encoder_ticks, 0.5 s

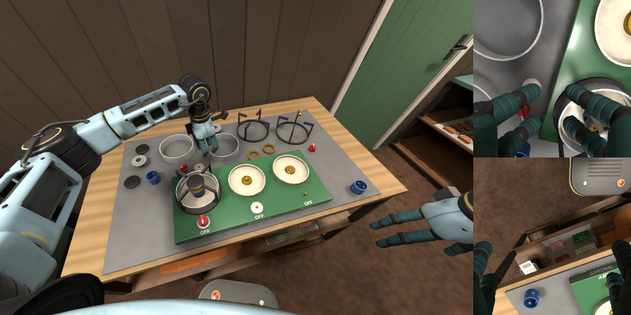R joints 94 108 -84 144 -83 96 127, 274 -349 219, -1 0 -100, 0 100 0, 112, tips 19 -66 131, 19 66 131, -19 66 131, -19 -66 131. L joints 76 34 -75 84 -102 95 -96, 534 162 154, 0 -1 -100, -80 -60 0, 22, tips 19 20 130, 19 -19 130, -19 -19 130, -19 19 130. Torso joints 736. Base. Camera 129 8 612, 63 7 -77, 11 -99 0
3114,3273,1089,3687,1104,3145,3490,112,19,-66,131,19,66,131,-19,66,131,-19,-66,131,2909,2439,1197,3003,884,3131,958,22,19,20,130,19,-19,130,-19,-19,130,-19,19,130,736,0,0,2048

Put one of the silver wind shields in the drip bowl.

3114,3273,1089,3687,1103,3145,3490,112,19,-66,131,19,66,131,-19,66,131,-19,-66,131,2882,2509,1192,2839,875,3058,732,22,19,19,132,19,-19,131,-19,-19,131,-19,19,131,736,0,0,2048
